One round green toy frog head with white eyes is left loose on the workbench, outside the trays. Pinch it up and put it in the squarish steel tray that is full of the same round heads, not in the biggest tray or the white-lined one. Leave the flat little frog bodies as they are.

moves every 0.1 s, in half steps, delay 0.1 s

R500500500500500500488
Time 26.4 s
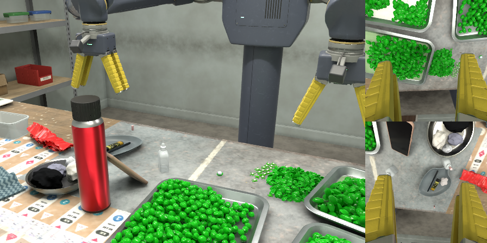C521 R444566482500600500408500538110e419514565 L578569418500600500408500538110e655524455

R511504499500498500500
R529512496500494500476
R559524491500488500500
R583534488500484500470
R597540486500484500500
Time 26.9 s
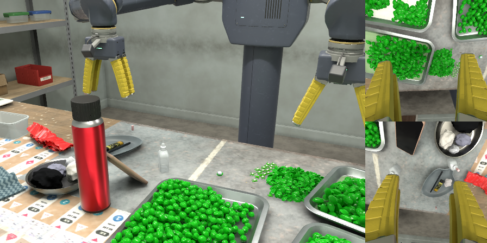C521 R452570481500600500406500533086e420515562 L578569418500600500408500538110e655524455

R602542486500484500482
R605542485500484500500e536538449
R604542484500482500481
R602546486500482500500
R599546486498484499481
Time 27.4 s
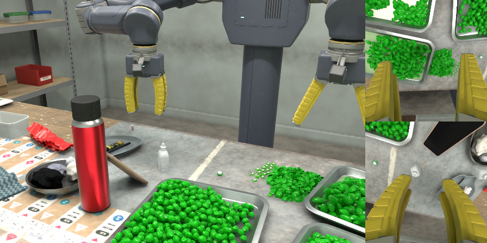C521 R478581477499600500402499519051e428523550 L578569418500600500408500538110e655524455

R601550487500484497500
R598550487500484500486e555546452
R597554486500482500500
R594558486498484499500
R591564487498484499500
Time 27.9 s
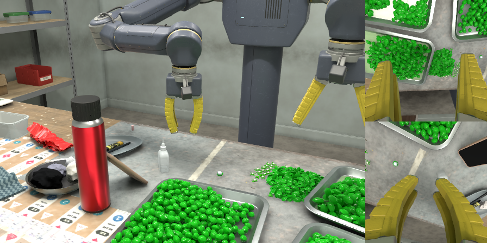C521 R504594474500600500400500504031e442534536 L578569418500600500408500538110e655524455

R588568487500482500500
R579572489500482500500e566562476
R567572490498484499500
R552568493498484499500
R536558494497484500500
